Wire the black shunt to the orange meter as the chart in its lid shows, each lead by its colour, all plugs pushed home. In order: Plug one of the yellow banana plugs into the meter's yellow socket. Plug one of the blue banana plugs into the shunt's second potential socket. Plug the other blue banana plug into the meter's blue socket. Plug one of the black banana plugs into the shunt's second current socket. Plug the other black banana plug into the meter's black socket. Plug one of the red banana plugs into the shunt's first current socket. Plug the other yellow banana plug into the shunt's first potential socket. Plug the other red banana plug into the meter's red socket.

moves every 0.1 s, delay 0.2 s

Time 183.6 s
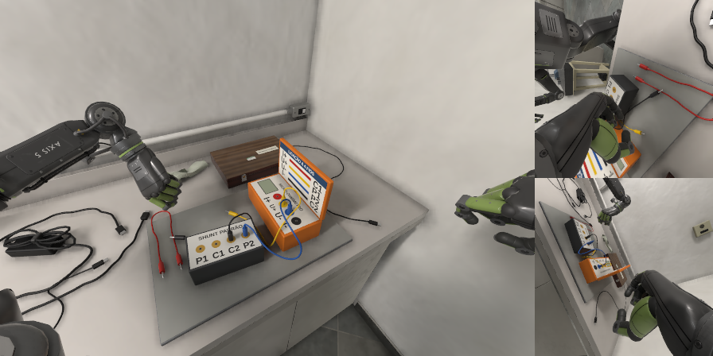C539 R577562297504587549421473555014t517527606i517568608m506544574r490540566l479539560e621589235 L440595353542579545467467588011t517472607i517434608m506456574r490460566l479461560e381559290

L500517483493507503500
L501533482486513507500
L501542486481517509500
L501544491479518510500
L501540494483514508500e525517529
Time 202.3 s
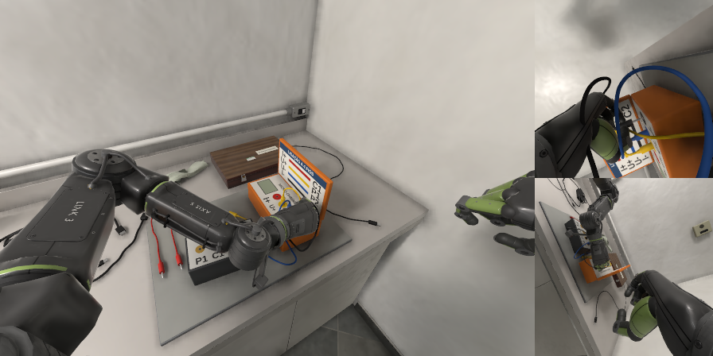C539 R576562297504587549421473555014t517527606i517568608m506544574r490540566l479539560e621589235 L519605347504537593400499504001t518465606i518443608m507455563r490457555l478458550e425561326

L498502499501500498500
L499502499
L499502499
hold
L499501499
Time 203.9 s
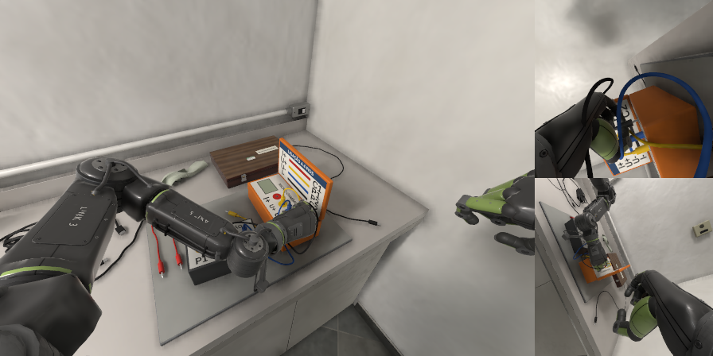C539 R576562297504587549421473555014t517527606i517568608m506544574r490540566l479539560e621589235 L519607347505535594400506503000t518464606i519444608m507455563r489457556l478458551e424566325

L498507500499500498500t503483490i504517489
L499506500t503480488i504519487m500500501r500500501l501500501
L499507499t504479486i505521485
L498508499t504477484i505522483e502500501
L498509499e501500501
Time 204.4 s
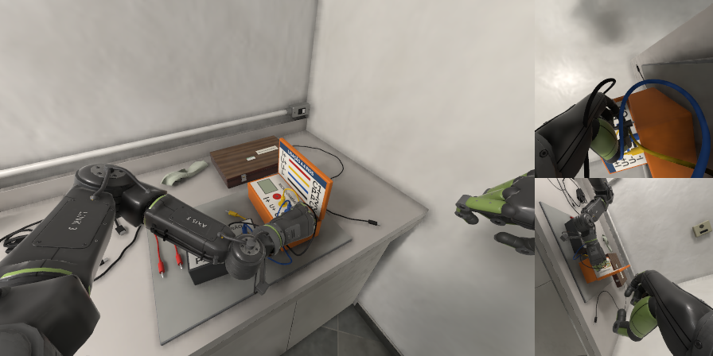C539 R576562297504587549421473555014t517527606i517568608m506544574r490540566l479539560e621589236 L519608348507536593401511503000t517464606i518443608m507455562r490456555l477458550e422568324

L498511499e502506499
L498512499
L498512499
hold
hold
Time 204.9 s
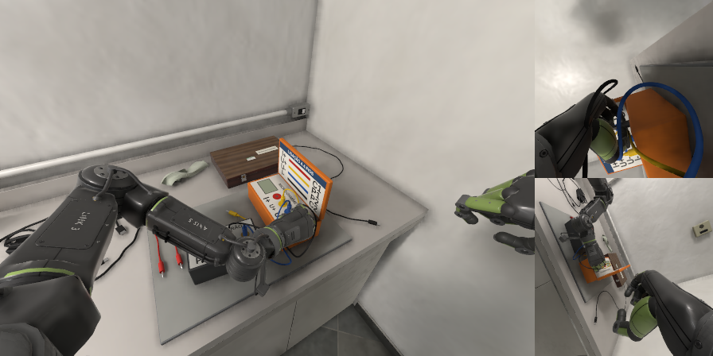C539 R577562298504587549421472555014t517527606i517568608m506544574r490540566l479539560e621589236 L519611348507535593401511503000t514464606i518443608m507455563r490456556l478458551e423569325

hold
L498506500
L498504500
L498502500
L498500500
L498498500
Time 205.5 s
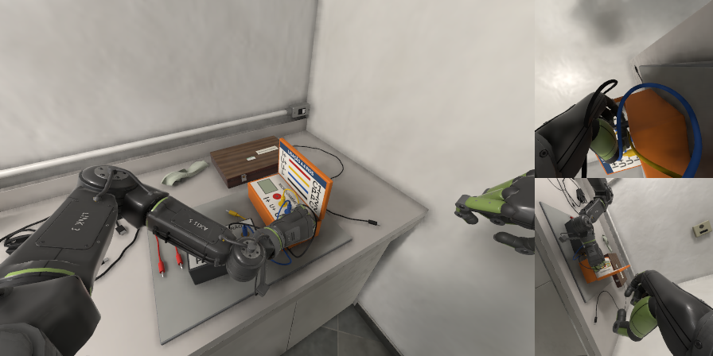C539 R576562298504587549421472555014t517527606i517568608m506544574r490540566l479539560e621589236 L519611348507535593401511503000t514463606i518443608m507455563r490456556l478458551e423569325

L498496500
hold
hold
Lr500501500
Lt503484490i503516489m500501503r500502502l501501502
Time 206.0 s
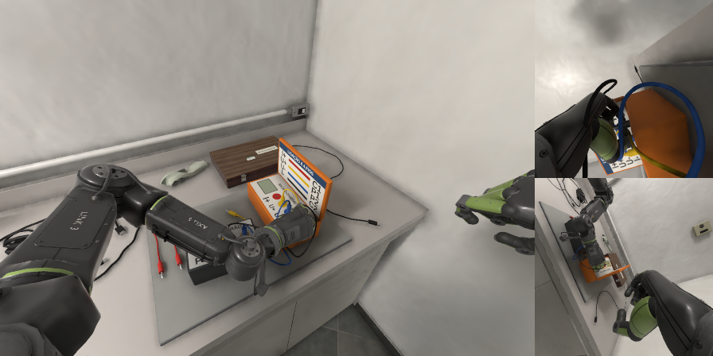C539 R576562297504587549421472555014t517527606i517568608m506544574r490540566l479539560e621589235 L518610347506536593401510503000t516464606i519443608m507455563r490456556l478458551e422568324

Lt502496498i500502496m500502507r500500504
Lt502507501i499492499m500501507r500502508l501503507
Lt501509502i498491500m500501508l500502504
Lt501510502i499491500r500502505
Lt500507500i499496500r500501503l500500502
Li500499500
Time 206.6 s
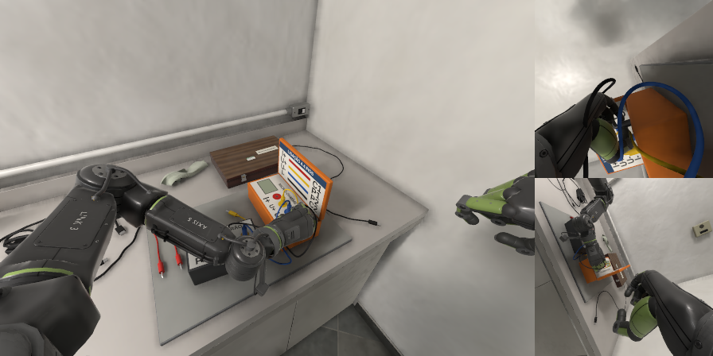C539 R576562297504587549421473555014t517527606i517568608m506544574r490540566l479539560e621589235 L518610348506536593401511503007t517469607i518437607m507457571r490459563l479461557e422568324

L499498497i500501500m500499501
L499496490t500500499l501500501
L499494482499499500500i500501500
L499490475497498499500t500499499e509500503
L499485471494496498500t500498500l500500501e513497505
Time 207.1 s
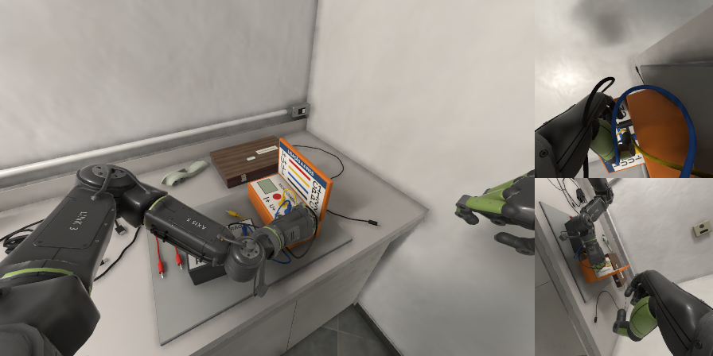C539 R576562297504587549421473555014t517527606i517568608m506544574r490540566l479539560e621589235 L518609346506536593401511503015t517475607i517433607m507456574r490460566l478461559e422569324

L500477473489493497500t500498500e516494506
L500470477486490496500e520489507
L496464484483489496500t500499500e515482505
L493461490482489496500t500498500i500502500e505477504
L491464493486492496500t500496499i501504499m500500498r500500497l500500498e497477501
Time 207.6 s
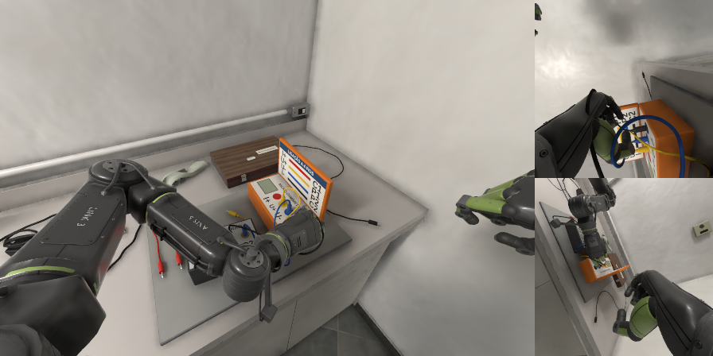C539 R576562297504587549421473555014t517527606i517568608m506544574r490540566l479539560e621589235 L518600333499550586402514490012t517473606i517434608m507456574r490460566l479461560e429566327

L491468493492495497500t501494498i501505498m500500497l501500497
L497475491497498497500t501496499i500503499m500500497r500500497
Lt500498500m500500497r500500497l501499497
Li499499501m500500497r500500497
Lt500500501r500499498
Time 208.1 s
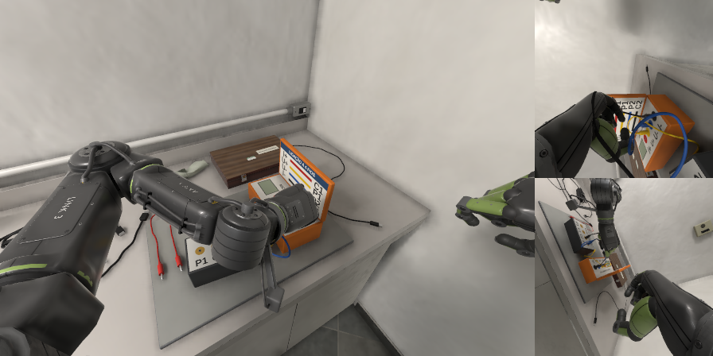C540 R576562296504587548421473555014t517527606i517568608m506544574r490540566l479539560e622589233 L511589330489570571405513472003t518467605i520441606m507457571r490460563l479461557e428557324

Li499499501
Lm500500501r500499501l500500501
Lm500500502
Lt500499500i499500500m500500503r500500502l500501502
hold
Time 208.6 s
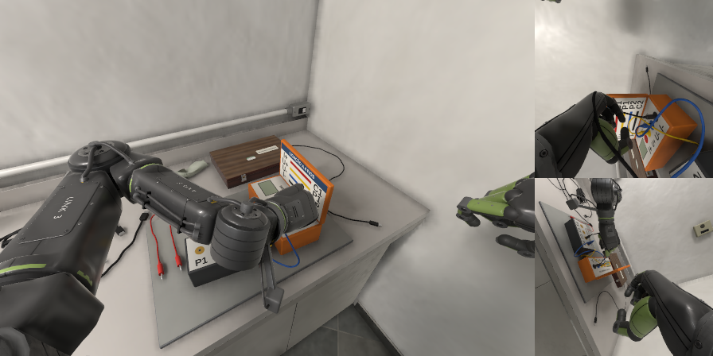C540 R576562296504587549421473555014t517527606i517568608m506544574r490540566l479539560e622589233 L511589329489569571405513473002t518466606i519442607m507457568r490459561l479460555e428557325

Lm500500502
Lr500500501l500500501
hold
L506487492m500499501r500500501
L504490494501500497500
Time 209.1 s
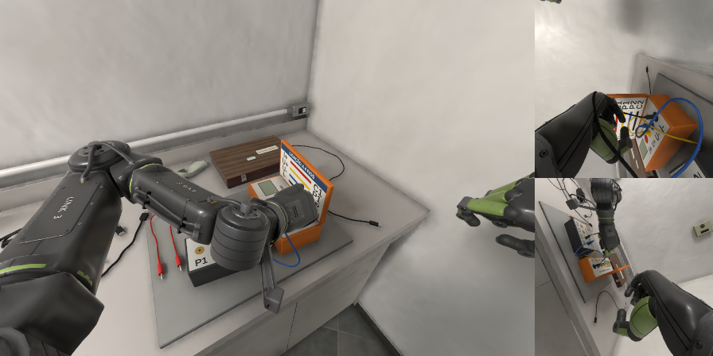C540 R576562296504587549421473555014t517527606i517568608m506544574r490540566l479539560e622589233 L511589329489569571405513473000t517465606i519443607m507457571r490459563l479461557e428557325

L501492497500500497500
L499494499
L498497501m500500501l500500501
L496499504500500498500
L495501506498499498500
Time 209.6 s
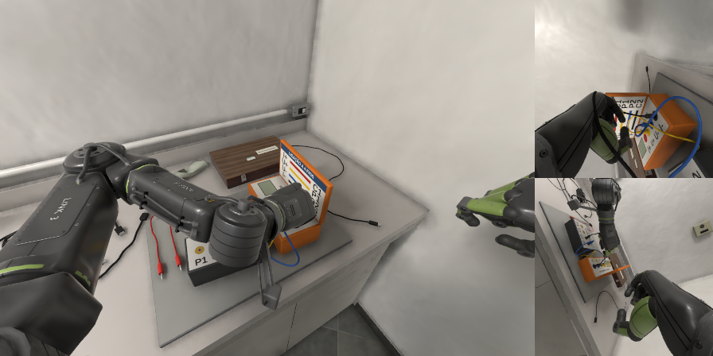C539 R576562296504587549421473555014t517527606i517568608m506544574r490540566l479539560e621589234 L510590331489570570405513472001t517465606i519442607m507457572r490460564l479460558e425558325

L493503509491496497500
L489505511483492497500
L484502511478489497500
L481498508475488496500
L479495503475489496500
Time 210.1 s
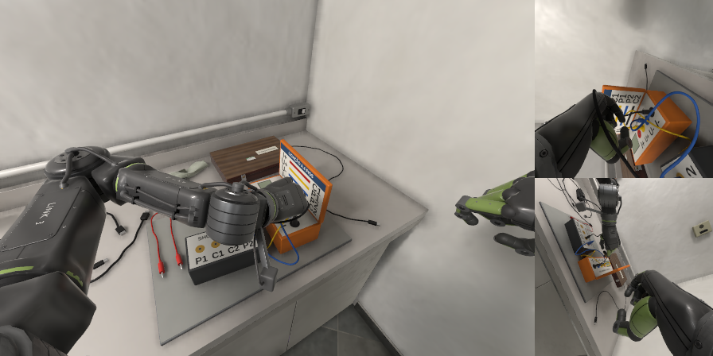C539 R576562297504587549421472555014t517527606i517568608m506544574r490540566l479539560e621590235 L507592335487579560407512464001t518465606i519442607m507457572r490459564l478460559e418559324

L479495499478490497500
L482496497485493498500r500500501e485494492
L487497496492496499500
L493497497497498499500
hold
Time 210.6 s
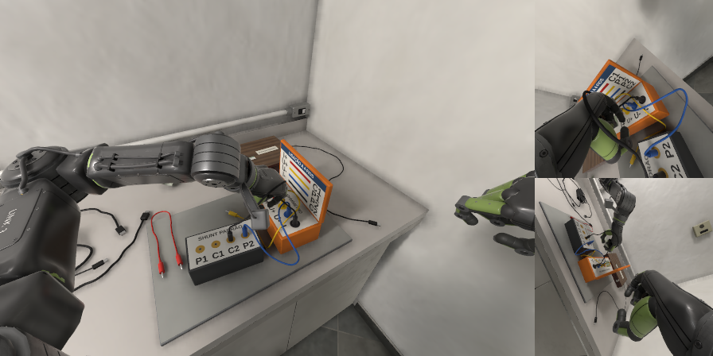C539 R576562297504587549421473555014t517527606i517568608m506544574r490540566l479539560e621590235 L497592335485597520416498445001t518465606i519441608m507457573r490459564l478460559e408556318

hold
hold
hold
L500498500t500502501i499500500
L501498501t500503501i499498500m499500501
L501498501t499514502i498485500r500500501l501501501
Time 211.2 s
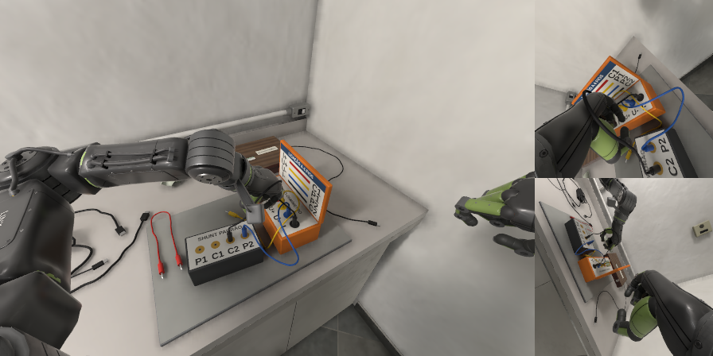C539 R576563297504587549421473555014t517527606i517568608m506544574r490540566l479539560e621590235 L495592334485597516417496444002t518465606i519440608m507457573r490459565l478460559e406556317

L502498501t497519509i496474513m499500501
L502498500t498525516i497462517m500500501
L502499500t501524515i499472513
L502499500500500500500i501491503
Lt499507502i500504500
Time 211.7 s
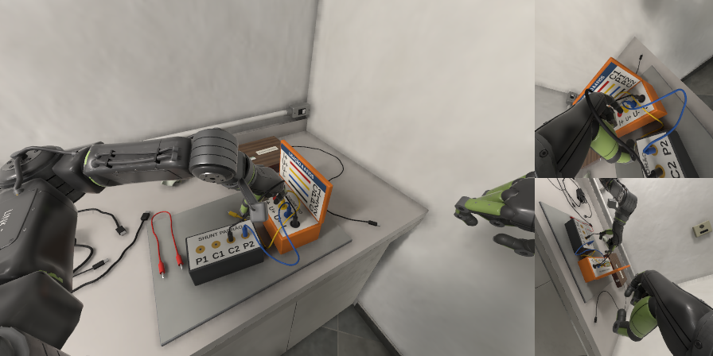C539 R576562297504587549421473555014t517527606i517568608m506544574r490540566l479539560e621590235 L496591335485597517417497444044t515489620i514404625m506457574r490460566l479461560e408556318

Lt498503500i500505500
Lt499499500
Lt500491501i500509502m500500498r500500498l500499498
Lt500486501i500512502m500500497r500500497l500500497
Lt500491500i500508501m500500497l501500497
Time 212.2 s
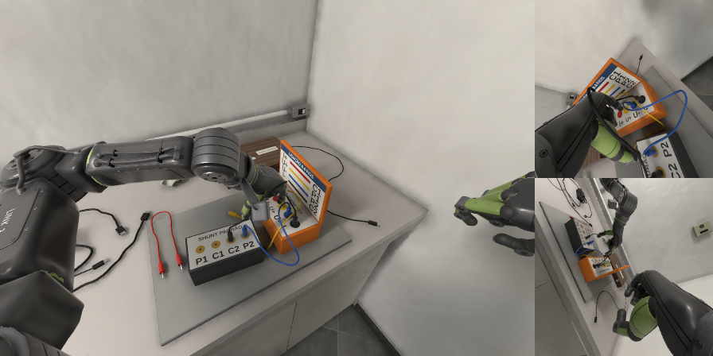C539 R576562297504587549421473555014t517527606i517568608m506544574r490540566l479539560e621590235 L497591336485597517417497444055t515501625i515405625m506457574r490460566l479461560e408556319

Lt500499500i500500499m500500497r500500497l501500497
Lm500500497r500500497
Lm500500497
Lt500502499r500499499l499499499
Li500499500m500499500l500499500
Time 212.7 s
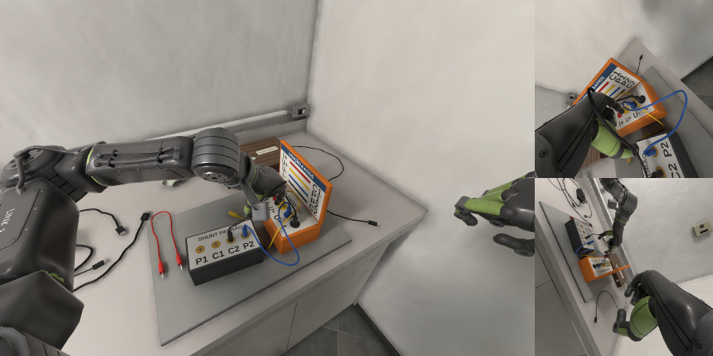C539 R576562297504587549421473555014t517527606i517568608m506544574r490540566l479539560e621590235 L497591336485597517417497444043t515492625i515412626m506457569r490460561l479461555e408556319

Lm500500502r500499501l500500501
Lt500501499r500500502l500500502
Li500499500m500500502
Lt500501500m500500502r499501502l500500502
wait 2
L499498499m500500501r500500501
L497496500
L496494501i500499500
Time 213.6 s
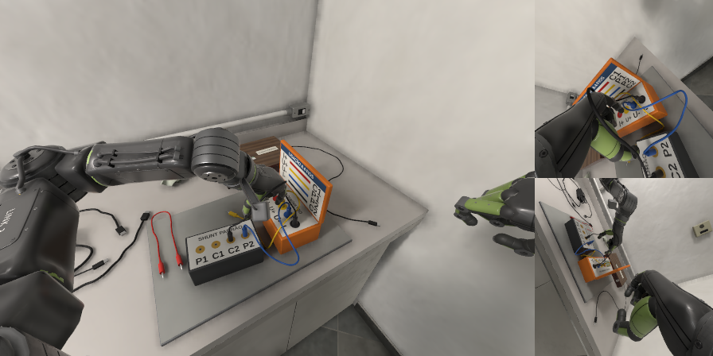C539 R576562297504587549421473555014t517527606i517568608m506544574r490540566l479539560e621590235 L497591336485597517417497444046t515495624i515410626m506456572r490460564l478460558e408556319

L497494501
L497494500
L497494500l501501501
L497494500
L496494500
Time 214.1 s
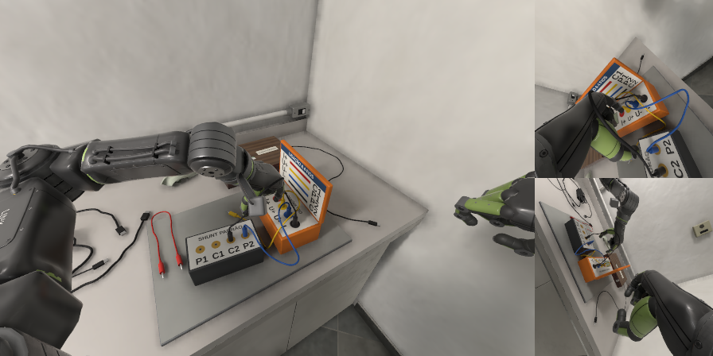C539 R576562297504587549421473555014t517527606i517568608m506544574r490540566l479539560e621590235 L496589336485597517417497444047t515495624i515409626m506456572r490460564l478460558e407555318

L496495500t500504500i500496499m500500502r500500502l500500501
L497495501t500508500i500495499
L497494501r500500501
L496494501i500498500
L496494500
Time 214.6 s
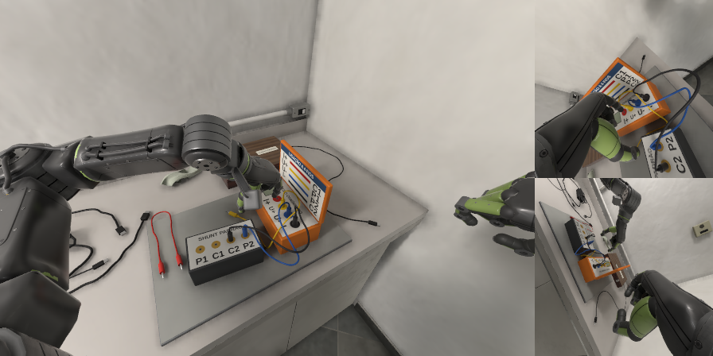C539 R576562297504587549421473555014t517527606i517568608m506544574r490540566l479539560e621590235 L494587337485597517417497444050t515497624i515407626m506457573r490460565l479461559e406554317

L497494500
L497494500
L497494500
L497495500
L498497500
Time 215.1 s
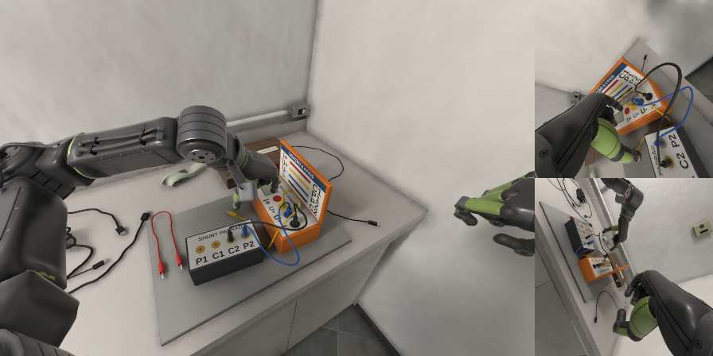C539 R576562297504587549421473555014t517527606i517568608m506544574r490540566l479539560e621590235 L493584338485597517417497444057t515502624i515404625m506456574r490460566l479461560e405553316

hold
hold
L493498498
L485497497t500499500i500501500
L474500495498500498500t500490501i500510501m500500499r500500499l500500499
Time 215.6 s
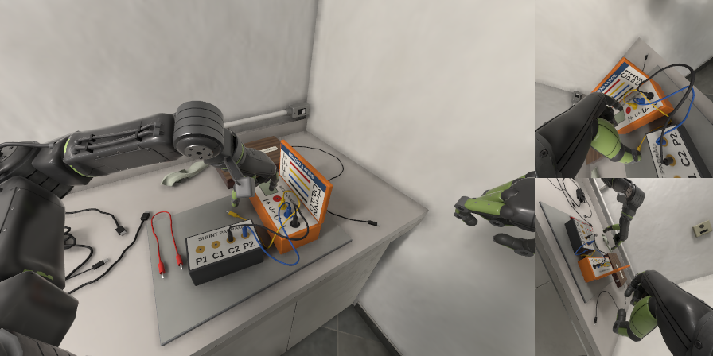C539 R576562297504587549421473555014t517527606i517568608m506544574r490540566l479539560e621590235 L492583338485597517417497444057t515502624i515404625m506456574r490460566l479461560e405553316

L465505494495501497500t500495500i500505500m500500501r500499500l501500500
L464507494493501496500t500496498i500504498m500500501r500500501
L467508495493501495500t500495499i500503500m500500499r500500501
L469509496493501495500t500481499i501519499m500500497r500500498l500500498
L470510496493500496500t500499497i500504492m500500499r500500499l499500500
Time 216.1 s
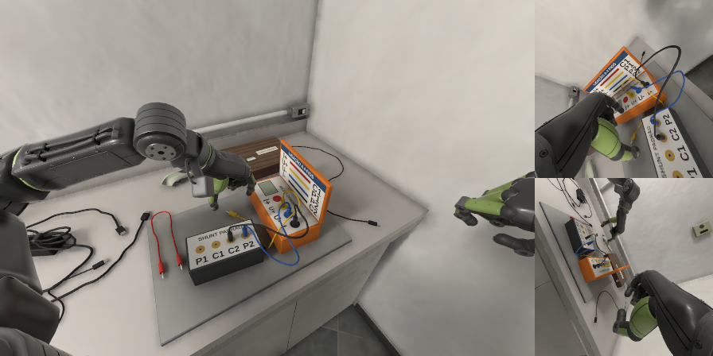C539 R576562297504587549421472555014t517527606i517568608m506544574r490540566l479539560e621590235 L480584336488599512417497445047t515496625i515411626m506457574r490460566l479461559e390555304

L470511495493500496500t500501493i500499492m500500501
L470512495493501495500t500504489i500497486r500500501l500500501
L471513495493501495500t500496488i500500492
L471514495493501496500t501492490i501508492
L472515495493501496500i501504496e490500475
